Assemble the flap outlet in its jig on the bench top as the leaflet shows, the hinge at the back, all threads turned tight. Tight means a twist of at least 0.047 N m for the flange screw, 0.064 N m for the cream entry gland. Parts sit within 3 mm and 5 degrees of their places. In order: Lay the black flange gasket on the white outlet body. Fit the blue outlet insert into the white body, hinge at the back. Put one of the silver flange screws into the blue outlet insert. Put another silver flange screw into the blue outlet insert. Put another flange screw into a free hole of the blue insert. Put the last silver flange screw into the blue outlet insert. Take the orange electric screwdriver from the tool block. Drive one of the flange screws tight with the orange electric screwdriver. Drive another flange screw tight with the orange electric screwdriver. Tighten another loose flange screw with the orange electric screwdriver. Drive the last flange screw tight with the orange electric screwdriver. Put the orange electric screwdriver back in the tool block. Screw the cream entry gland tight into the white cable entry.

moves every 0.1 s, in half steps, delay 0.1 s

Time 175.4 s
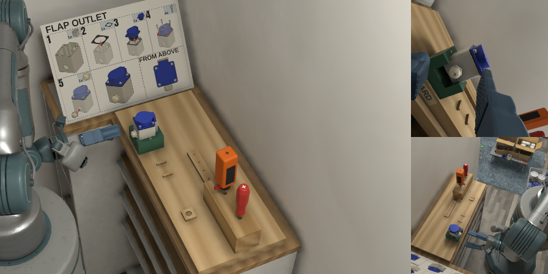C547 R460844570591501542527423442060e398752566

hold
R499496498
hold
hold
hold
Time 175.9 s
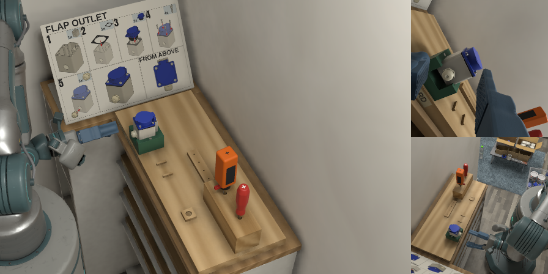C547 R459841570591500542527424441060e397749565

hold
hold
hold
hold
hold
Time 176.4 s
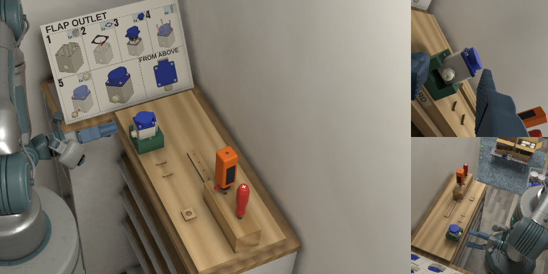C547 R459841570591500541527424441060e397749565

hold
hold
hold
hold
hold
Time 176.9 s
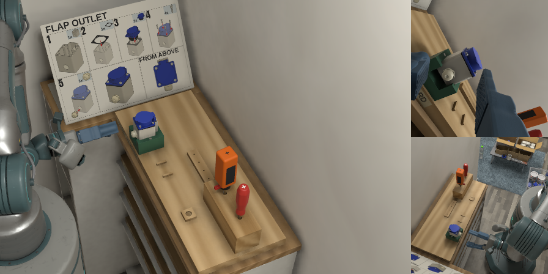C547 R459841570591500541527424441060e397749565

done
